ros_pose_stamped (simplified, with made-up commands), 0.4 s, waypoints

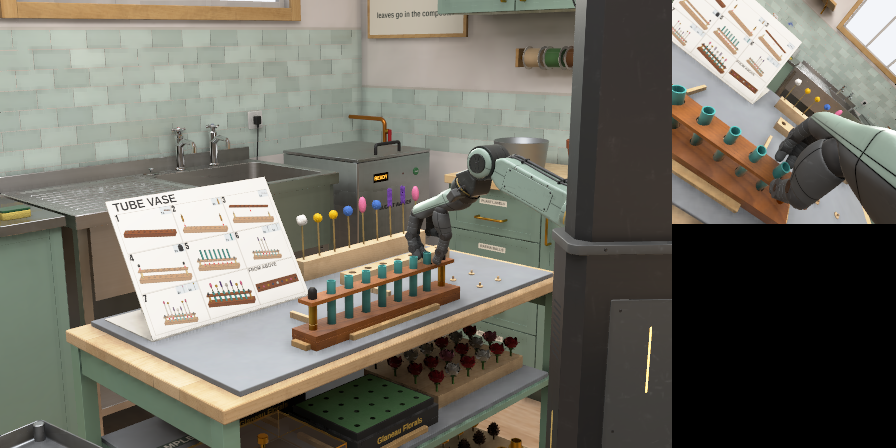R 376 281 127, 8 5 -100, 71 70 9, 27, tips 19 33 149, 31 79 150, 8 80 149, -13 49 78. Base. Camera -1382 484 592, 98 0 -22, 0 -100 -1
pose: {position: {x: 0.3759, y: 0.2812, z: 0.1274}, orientation: {x: 0.387, y: 0.921, z: 0.037, w: 0.028}}
gripper: {position: 0.0274}
thumb: {thumb_x: 0.0194, thumb_y: 0.0330, thumb_z: 0.1487}
index: {index_x: 0.0309, index_y: 0.0793, index_z: 0.1499}
middle: {middle_x: 0.0076, middle_y: 0.0796, middle_z: 0.1494}
ring: {ring_x: -0.0133, ring_y: 0.0485, ring_z: 0.0785}
base: {forward: 0.0000, left: 0.0000, turn_left: 0.000}

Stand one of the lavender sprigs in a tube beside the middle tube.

pose: {position: {x: 0.3905, y: 0.2833, z: 0.1908}, orientation: {x: 0.389, y: 0.920, z: 0.038, w: 0.027}}
gripper: {position: 0.0277}
thumb: {thumb_x: 0.0196, thumb_y: 0.0326, thumb_z: 0.1487}
index: {index_x: 0.0305, index_y: 0.0801, index_z: 0.1499}
middle: {middle_x: 0.0086, middle_y: 0.0796, middle_z: 0.1494}
ring: {ring_x: -0.0133, ring_y: 0.0486, ring_z: 0.0798}
